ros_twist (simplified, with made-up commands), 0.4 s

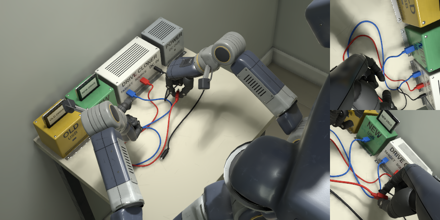R 517 -71 68, 9 7 -99, 94 34 11, 0, tips 14 39 124, 18 57 126, 7 45 63, -10 43 56, -22 42 51. L 552 80 118, 31 -90 -31, 1 -33 95, 9, tips 17 -30 106, 17 -65 108, 6 -44 74, -10 -40 66, -21 -39 60. Base. Camera -90 576 1112, 45 -43 -78, -76 -65 -7

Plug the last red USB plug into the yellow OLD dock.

right_twist: {linear: {x: 0.039, y: 0.178, z: 0.072}, angular: {x: 0.32, y: -0.47, z: 0.49}}
right_gripper: {position: 0.000}
right_thumb: {thumb_x: 0.000, thumb_y: 0.000, thumb_z: 0.000}
right_index: {index_x: 0.000, index_y: 0.000, index_z: 0.000}
right_middle: {middle_x: 0.000, middle_y: 0.000, middle_z: 0.000}
right_ring: {ring_x: 0.000, ring_y: 0.000, ring_z: 0.000}
right_little: {little_x: 0.000, little_y: 0.000, little_z: 0.000}
left_twist: {linear: {x: -0.005, y: 0.035, z: 0.010}, angular: {x: 0.11, y: -0.04, z: -1.07}}
left_gripper: {position: 0.009}
left_thumb: {thumb_x: 0.000, thumb_y: 0.000, thumb_z: 0.000}
left_index: {index_x: 0.001, index_y: 0.002, index_z: 0.000}
left_middle: {middle_x: 0.000, middle_y: 0.000, middle_z: 0.000}
left_ring: {ring_x: 0.000, ring_y: 0.000, ring_z: 0.000}
left_little: {little_x: 0.000, little_y: 0.000, little_z: 0.000}
cmd_vel: {linear: {x: 0.000, y: 0.000}, angular: {z: 0.000}}
